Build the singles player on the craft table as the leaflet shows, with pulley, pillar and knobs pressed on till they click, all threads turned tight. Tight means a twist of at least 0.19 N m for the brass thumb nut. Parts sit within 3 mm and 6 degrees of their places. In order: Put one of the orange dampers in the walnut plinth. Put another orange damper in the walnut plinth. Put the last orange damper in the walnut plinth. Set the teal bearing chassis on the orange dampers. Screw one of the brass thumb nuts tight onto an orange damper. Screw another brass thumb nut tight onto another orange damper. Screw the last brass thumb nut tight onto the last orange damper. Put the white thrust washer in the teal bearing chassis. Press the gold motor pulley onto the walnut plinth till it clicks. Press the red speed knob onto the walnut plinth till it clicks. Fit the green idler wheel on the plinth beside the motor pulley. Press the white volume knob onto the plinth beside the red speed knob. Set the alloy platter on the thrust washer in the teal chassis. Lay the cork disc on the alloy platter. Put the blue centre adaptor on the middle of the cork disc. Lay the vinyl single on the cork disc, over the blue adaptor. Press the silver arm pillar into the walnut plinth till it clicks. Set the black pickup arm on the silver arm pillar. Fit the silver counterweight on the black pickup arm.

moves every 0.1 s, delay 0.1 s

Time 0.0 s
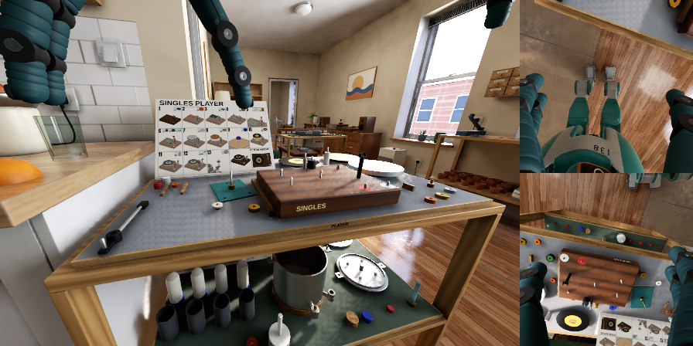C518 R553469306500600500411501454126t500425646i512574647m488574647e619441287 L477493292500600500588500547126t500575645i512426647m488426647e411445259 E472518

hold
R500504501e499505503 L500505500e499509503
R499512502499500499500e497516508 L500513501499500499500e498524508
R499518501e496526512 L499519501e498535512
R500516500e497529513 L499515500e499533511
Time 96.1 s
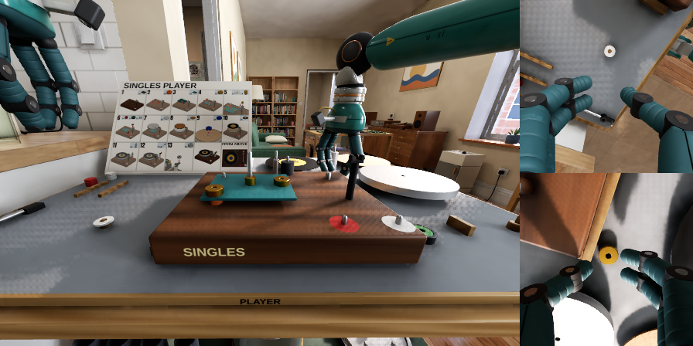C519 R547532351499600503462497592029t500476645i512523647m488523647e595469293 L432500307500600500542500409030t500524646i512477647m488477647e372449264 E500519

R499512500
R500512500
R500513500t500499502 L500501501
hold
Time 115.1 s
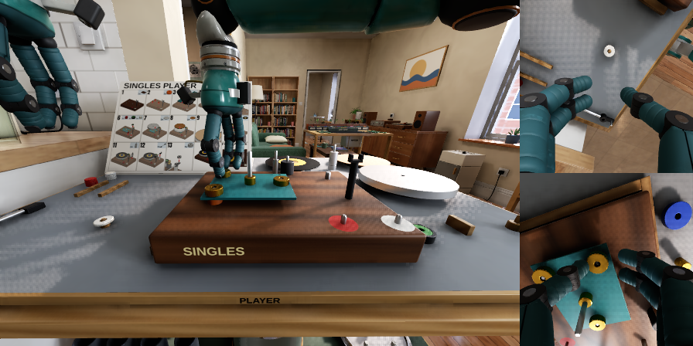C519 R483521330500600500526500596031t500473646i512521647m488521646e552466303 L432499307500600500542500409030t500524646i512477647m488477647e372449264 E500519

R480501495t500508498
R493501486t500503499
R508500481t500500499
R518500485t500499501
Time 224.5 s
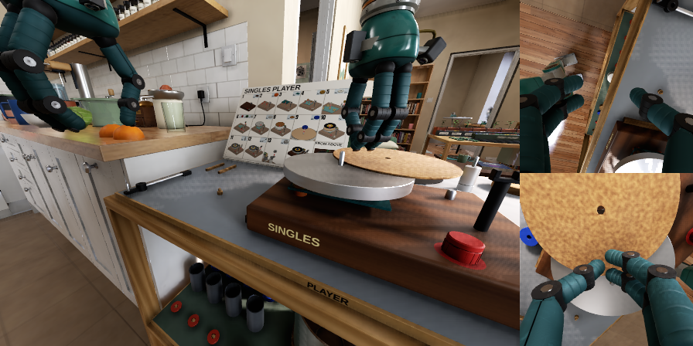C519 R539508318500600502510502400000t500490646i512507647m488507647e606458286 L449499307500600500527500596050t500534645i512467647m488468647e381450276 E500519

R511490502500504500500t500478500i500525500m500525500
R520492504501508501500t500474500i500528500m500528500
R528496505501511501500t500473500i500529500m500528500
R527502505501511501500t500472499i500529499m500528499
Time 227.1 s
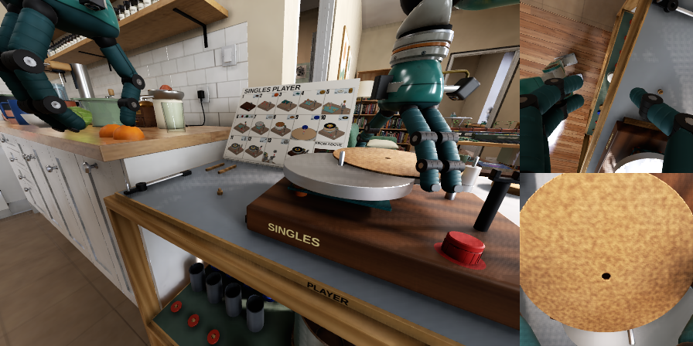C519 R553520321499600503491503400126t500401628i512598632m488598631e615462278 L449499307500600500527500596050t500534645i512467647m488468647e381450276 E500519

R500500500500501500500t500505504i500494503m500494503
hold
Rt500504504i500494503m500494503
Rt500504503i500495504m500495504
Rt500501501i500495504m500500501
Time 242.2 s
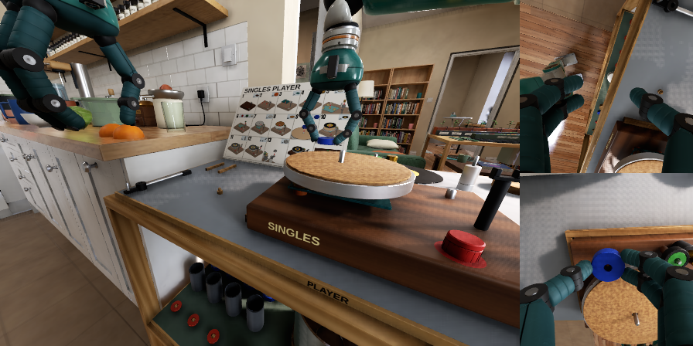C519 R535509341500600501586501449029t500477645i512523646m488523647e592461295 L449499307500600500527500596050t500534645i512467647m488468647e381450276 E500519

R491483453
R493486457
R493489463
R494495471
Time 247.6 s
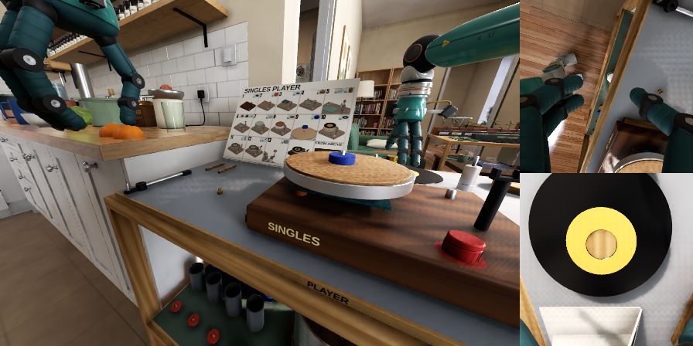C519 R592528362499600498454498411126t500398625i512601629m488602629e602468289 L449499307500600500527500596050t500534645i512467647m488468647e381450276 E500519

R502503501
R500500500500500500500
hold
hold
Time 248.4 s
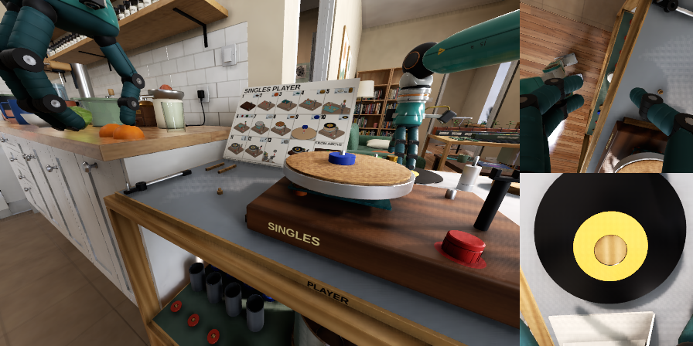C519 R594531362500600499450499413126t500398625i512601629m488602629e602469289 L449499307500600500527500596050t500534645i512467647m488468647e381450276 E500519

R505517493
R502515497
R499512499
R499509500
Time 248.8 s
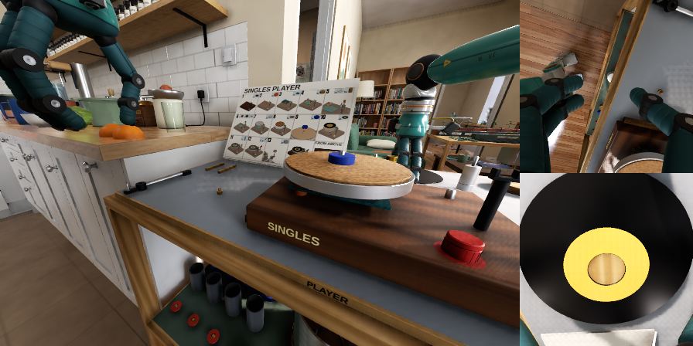C519 R595537360500600499450499413126t500398625i512601629m488602629e604472288 L449499307500600500527500596050t500534645i512467647m488468647e381450276 E500519

R500506500
hold
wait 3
Rt500504504i500495503m500495503
Rt500505505i500494504m500494504
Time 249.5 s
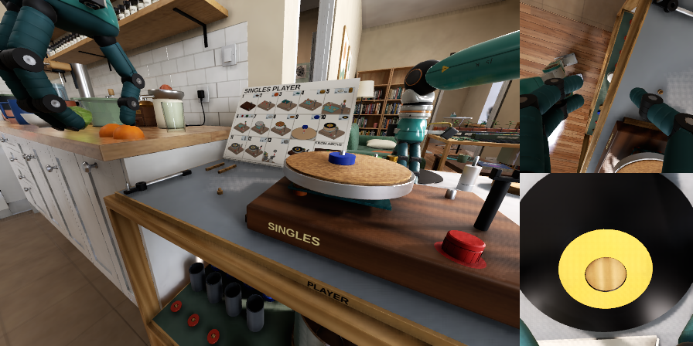C519 R595539360500600499450499413126t500398625i512601629m488602629e604473288 L449499307500600500527500596050t500534645i512467647m488468647e381450276 E500519

Rt500505504i500494503m500494503
Rt500506505i500494503m500494503
Rt500506505i500495503m500494503
Rt500501500i500499500m500499500
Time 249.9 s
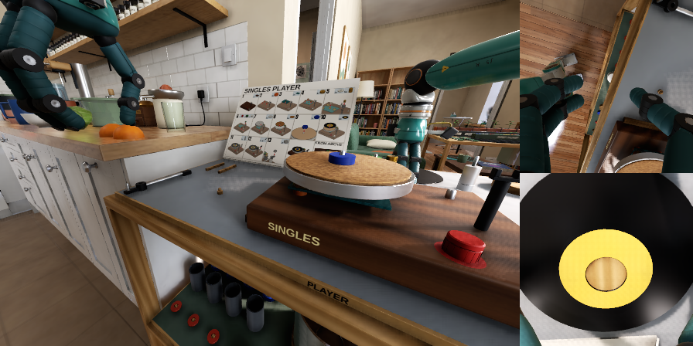C519 R595539360500600499450499413126t500403630i512594634m488594633e604473288 L449499307500600500527500596050t500534645i512467647m488468647e381450276 E500519

Rt500503502i500498502m500499501
hold
Rt500504503i500497502
R500500500500501500500m500497502
hold
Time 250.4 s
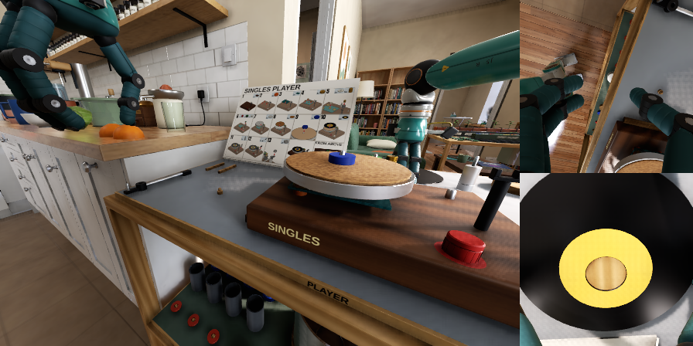C519 R595538360500600499449499414126t500404631i512593634m488594634e604473288 L449499307500600500527500596050t500534645i512467647m488468647e381450277 E500519

hold
hold
R500501500500499500500
hold
hold
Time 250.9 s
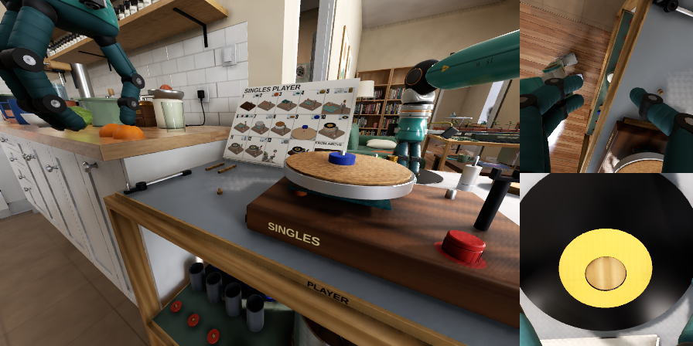C519 R595538360500600499450499413126t500404631i512593634m488593634e604473288 L449499307500600500527500596050t500534645i512467647m488468647e381450277 E500519

R500500500500501500500
hold
R500500500500501500500
hold
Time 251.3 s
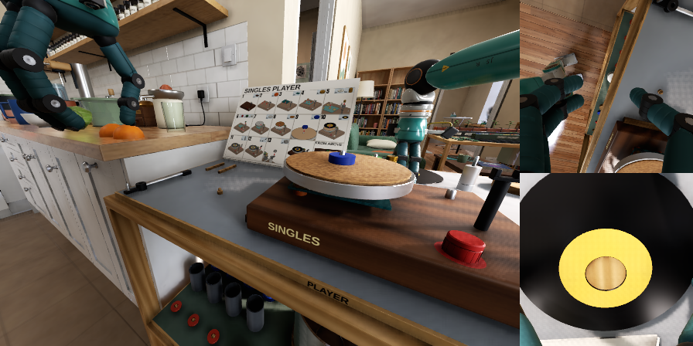C519 R595538360500600499449499414126t500404631i512593634m488593634e604473288 L449499307500600500527500596050t500534645i512467647m488468647e381450276 E500519

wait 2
R500500500
R500498500
R500497500
R500495500
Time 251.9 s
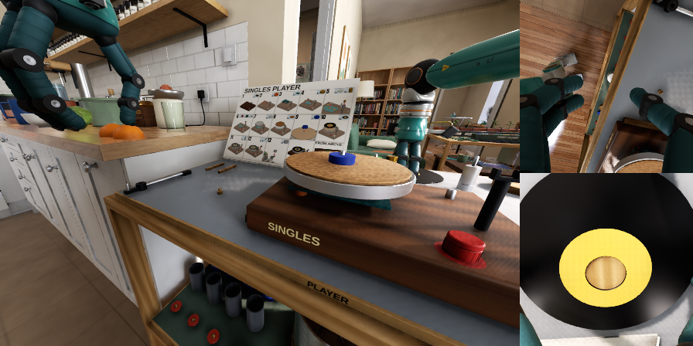C519 R595538360500600499449499414126t500404631i512593634m488593634e604473288 L449499307500600500527500596050t500534645i512467647m488468647e381450276 E500519

R500495500
R500496500
hold
hold
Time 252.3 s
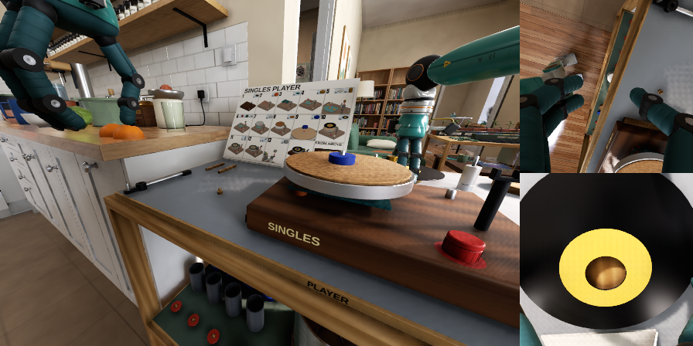C519 R595536360500600499449499414126t500404631i512593634m488593634e604472288 L449499307500600500527500596050t500534645i512467647m488468647e381450276 E500519

hold
R500493500
R500485500
R500480500
R499479499
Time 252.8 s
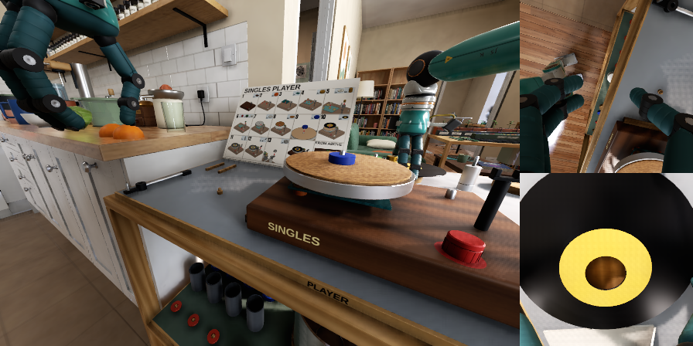C519 R595533360500600499449499414126t500404631i512593634m488593634e604470287 L449499307500600500527500596050t500534645i512467647m488468647e381450276 E500519

R498479498
R496480497
R494481496
R493482494
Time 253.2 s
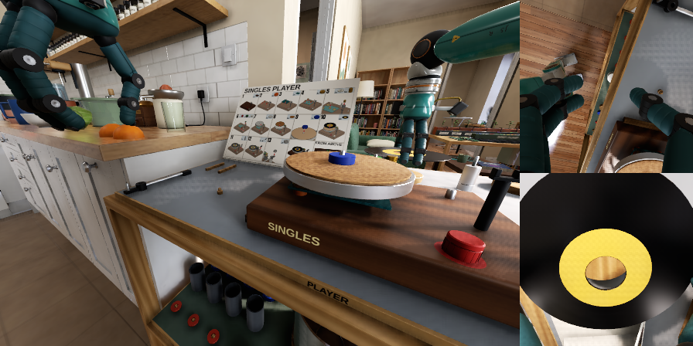C519 R594524360499600499449499414126t500404631i512593634m488593634e605466287 L449499307500600500527500596050t500534645i512467647m488468647e381450276 E500519

R491483493
R490485492
R488487491
R487488490
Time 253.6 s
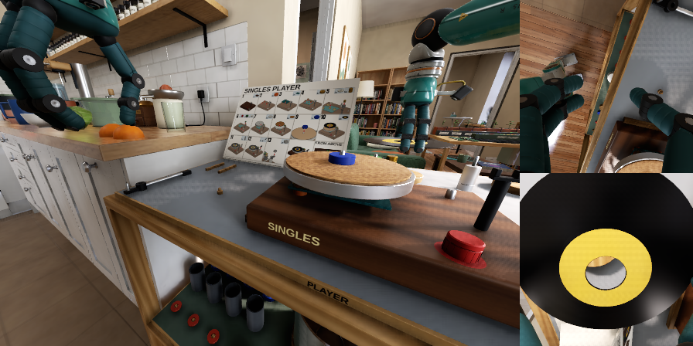C519 R590517357499600499449499414126t500404631i512593634m488593634e607463285 L449499307500600500527500596050t500534645i512467647m488468647e381450276 E500519

R485490489
R485492488
R485493488
R484494489
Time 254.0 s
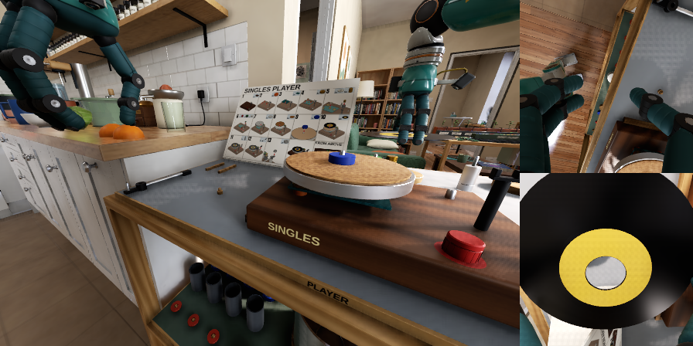C519 R584513353499600499449499414126t500404631i512593634m488593634e609461284 L449499307500600500527500596050t500534645i512467647m488468647e381450276 E500519

R484495489
R484496488
R484497488500499500500
R484497488
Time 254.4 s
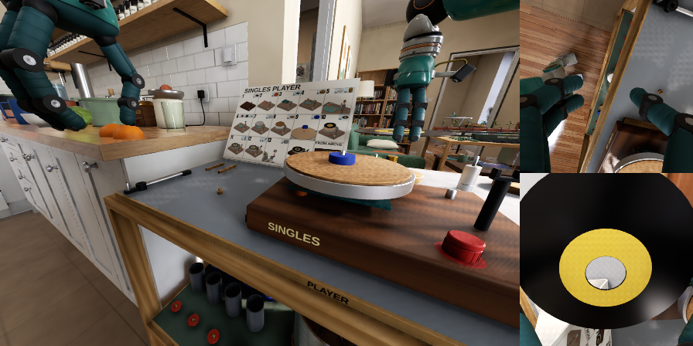C519 R577510348499600499448499414126t500404631i512593634m488593634e610460282 L449499307500600500527500596050t500534645i512467647m488468647e381450276 E500519

R484497488
R483497488e499495501
R483497488
R484497488
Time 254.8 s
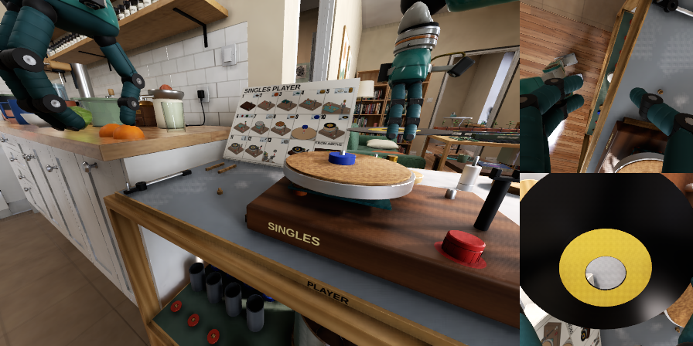C519 R570509343499600500449499414126t500404631i512593634m488593634e611459282 L449499307500600500527500596050t500534645i512467647m488468647e381450277 E500519

R484496488
R484497488
R483497488
R484497488
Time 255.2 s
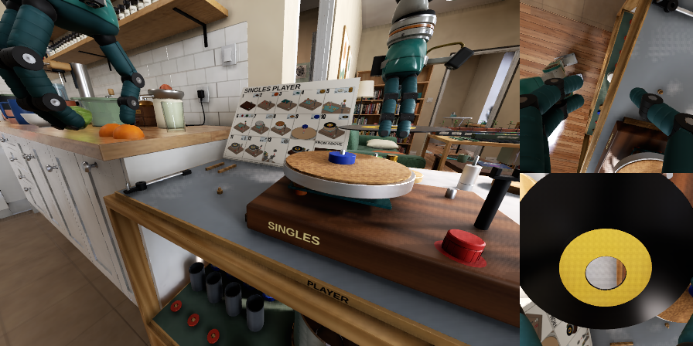C519 R563508338499600500449499414126t500404631i512593634m488593634e611458282 L449499307500600500527500596050t500534645i512467647m488468647e381450277 E500519

R484497488
R484497488
R484497488
R484497488
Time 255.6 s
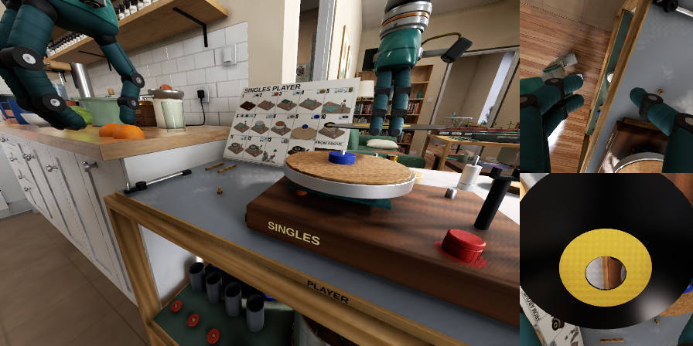C519 R555506333499600500449499414126t500404631i512593634m488593634e609457283 L449499307500600500527500596050t500534645i512467647m488468647e381450277 E500519

R484497488500500499500
R484497488
R484498489
R484498489
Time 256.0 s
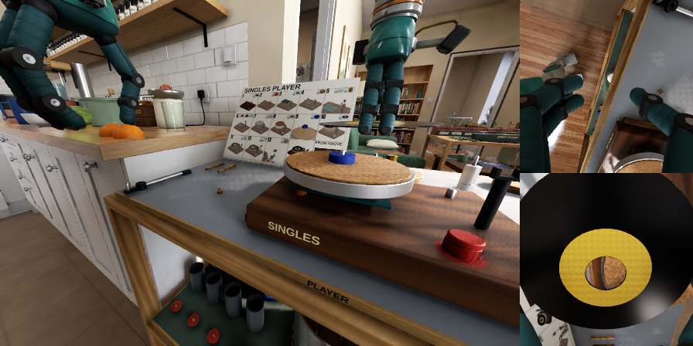C519 R548505328500600500449500414126t500404631i512593634m488593634e607457285 L449499307500600500527500596050t500534645i512467647m488468647e381450277 E500519

R483499488
R483500488
R484501488
R484503488t500503502i500496503m500499501
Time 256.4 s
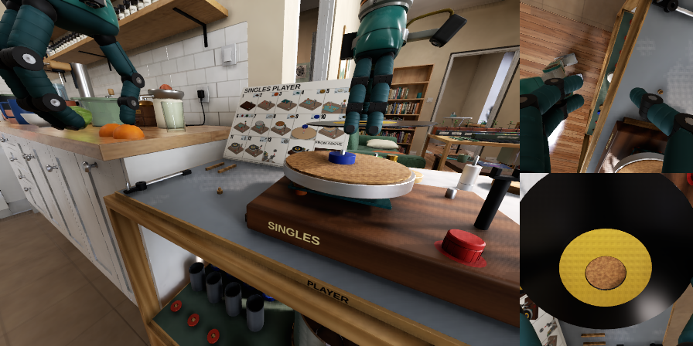C519 R541505323500600500449500414126t500404631i512593634m488593634e604457287 L449499307500600500527500596050t500534645i512467647m488468647e381450277 E500519

R485505488
R486508490
R487511491
R489515492500499500500
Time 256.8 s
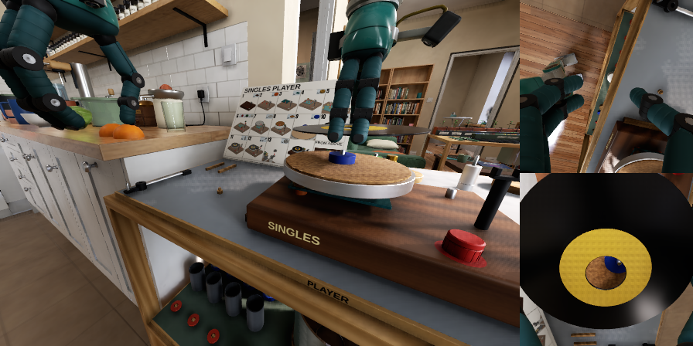C519 R534507318500600500449500414126t500404631i512593635m488593634e601458289 L449499307500600500527500596050t500534645i512467647m488468647e381450277 E500519

R493517495t500503502i500498501m500497501
R497516498i500499500m500497501
R499510499t500501501i500496503m500499501
Rt500502502i500495503m500496503
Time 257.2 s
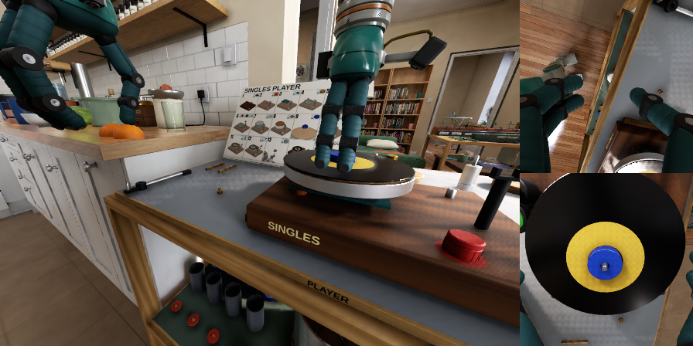C519 R531513316500600500450500413126t500407633i512589637m488590636e600461291 L449499307500600500527500596050t500534645i512467647m488468647e381450277 E500519

Rt500502502i500496503
Rt500503503i500495503m500495504
Rt500503503i500496503m500495503
R500500500t500498499i500505497m500504497
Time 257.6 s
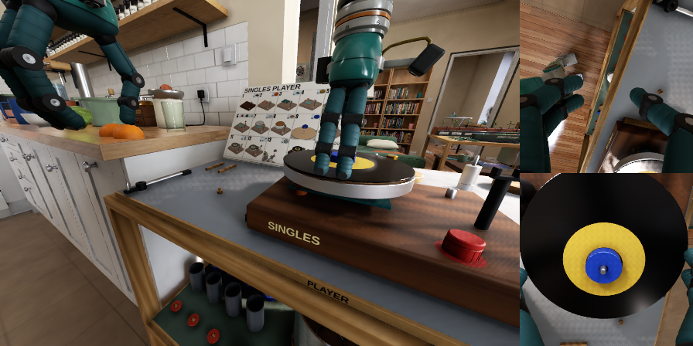C519 R530514316500600500450500413126t500410635i512585640m488587639e600462291 L449499307500600500527500596050t500534645i512467647m488468647e381450277 E500519

Rt500489490i500519487m500515490
Rt500488489i500524483m500517489
Ri500514490
Ri500503497
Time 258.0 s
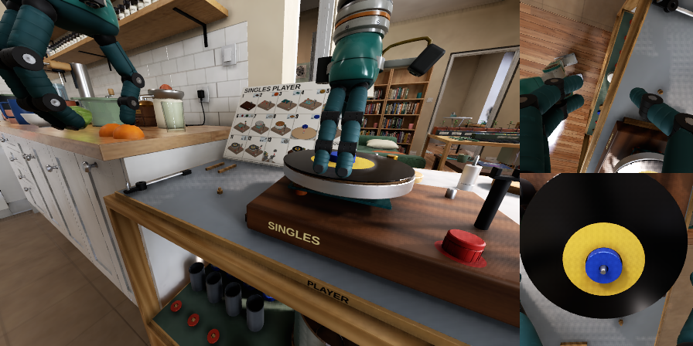C519 R530514316500600500450500413126t500402629i512600631m488597632e600462291 L449499307500600500527500596050t500534645i512467647m488468647e381450277 E500519

hold
Ri500499501
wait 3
R500499500
hold
R500498500
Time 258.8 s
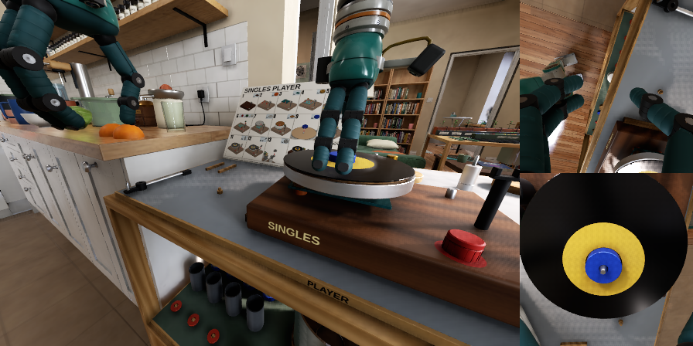C519 R530514316500600500450500413126t500399626i512603628m488602629e600462291 L449499307500600500527500596050t500534645i512467647m488468647e381450277 E500519

R500497500
R500495500
R500494500
R500492500
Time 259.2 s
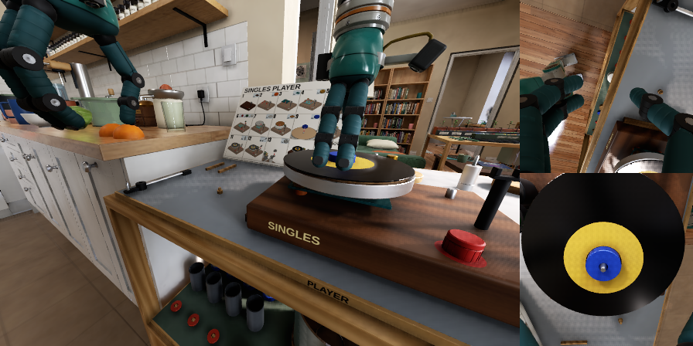C519 R530513316500600500450500413126t500399626i512603628m488602629e600461291 L449499307500600500527500596050t500534645i512467647m488468647e381450277 E500519

R500485500
R501479500
R501485500
R500495500
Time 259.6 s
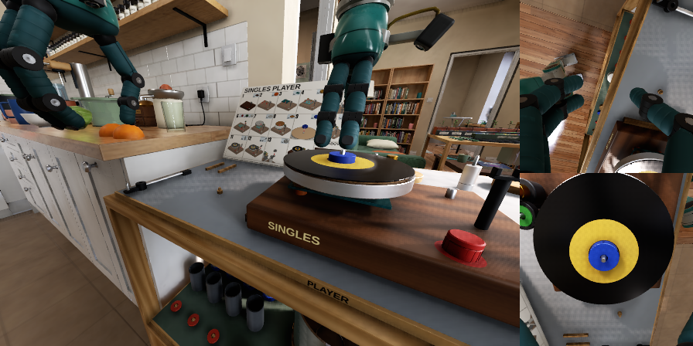C519 R530507316500600500450500413126t500399626i512603628m488602629e599458290 L449499307500600500527500596050t500534645i512467647m488468647e381450277 E500519

hold
hold
R511498504t500504504i500495503m500495503
R523497508t500512511i500486509m500487509
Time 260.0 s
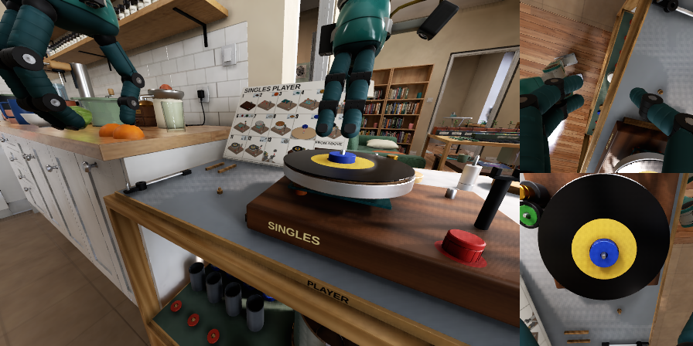C519 R531505316500600500450500413126t500399626i512603628m488602629e599457290 L449499307500600500527500596050t500534645i512467647m488468647e381450277 E500519

R536499512m500487509
R545501515t500512510i500488508m500488508
R550503516t500514509i500491506m500492505
R551503517t500514509i500486509m500487508
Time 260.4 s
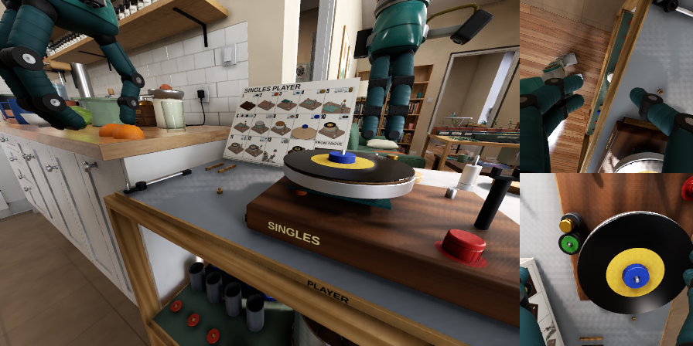C519 R548505321500600500450500413126t500412638i512588638m488588639e608457284 L449499307500600500527500596050t500534645i512467647m488468647e381450277 E500519

R552503517t500513506i500487507m500486507
R552504518t500510504i500487506m500487506
R552504518t500508502i500487503m500488503e516495480
R552504518t500504500i500490501m500489501
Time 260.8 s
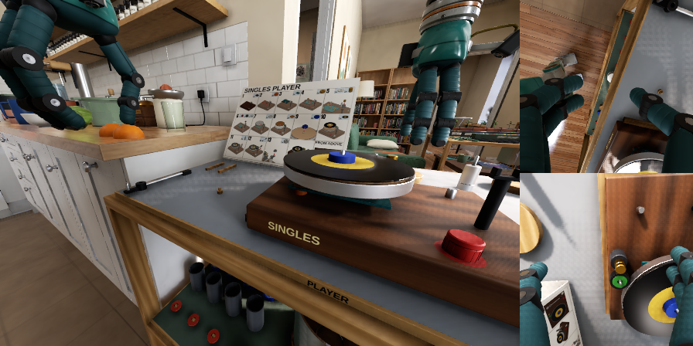C519 R571507328500600500450499413126t500427645i512573646m488573646e618457274 L449499307500600500527500596050t500534645i512467647m488468647e381450277 E500519

R552503518t500503500i500488500m500488500
R552505518t500504500i500489500m500489500
R552503518501500500500t500510500i500489500m500489500
R551504517t500510500i500489500m500488500
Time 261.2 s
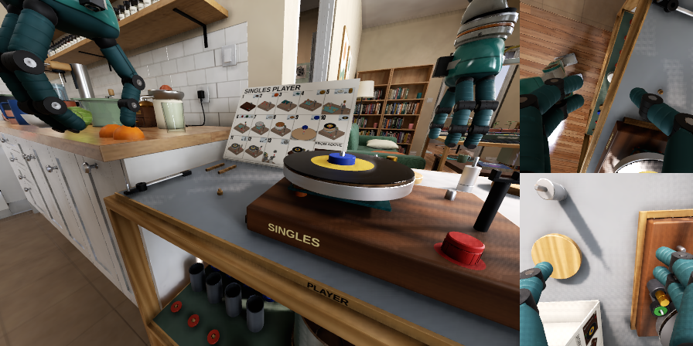C519 R597509336500600499450499413105t500435646i512557647m488557647e623457267 L449499307500600500527500596050t500534645i512467647m488468647e381450276 E500519

R546505516t500509500i500489500m500489500
R540507514t500508500i500489500m500489500
R530508511t500508500i500489500m500488500
R520509507t500508500i500488500m500488500
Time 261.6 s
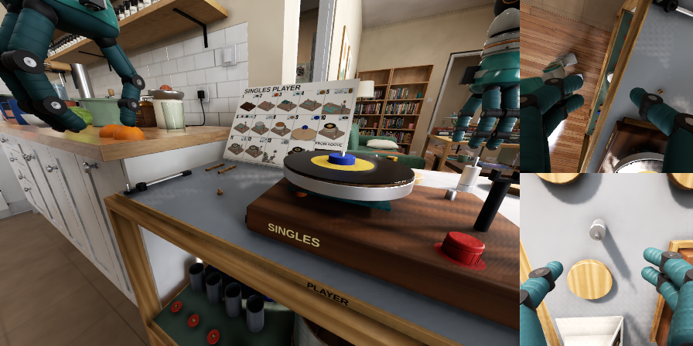C519 R613511341500600499450499413084t500444646i512546647m488545647e623458268 L449499307500600500527500596050t500534645i512467647m488468647e381450276 E500519

R510506503t500509500i500488500m500488500
R503502501t500510500i500488500m500488500
Rt500510500i500488500m500488500
Rt500509500i500489500m500490500
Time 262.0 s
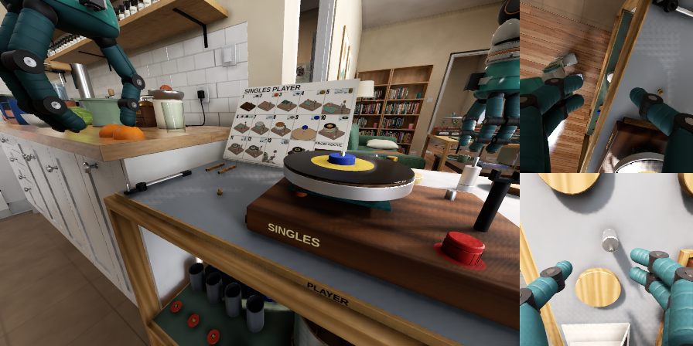C519 R617513342500600500450500413059t500455646i512532647m488531647e623460269 L449499307500600500527500596050t500534645i512467647m488468647e381450276 E500519

Rt500511500i500494500m500494500
Rt500512500i500496500m500496500
Rt500513500
Rt500502499i500497499m500497499
